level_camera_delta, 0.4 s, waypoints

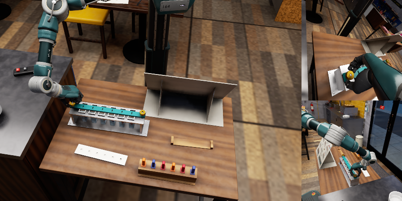R -335 974 825, 0 100 0, 79 0 61, 28, tips 14 25 124, 24 68 125, 6 68 125, -10 43 56, -22 42 51. Base. Camera 1099, 3 75 66, 100 -4 0

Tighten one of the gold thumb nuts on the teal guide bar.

R500499500500394501503t501499500i500501500m500501500r500497506l500498506 B500500500
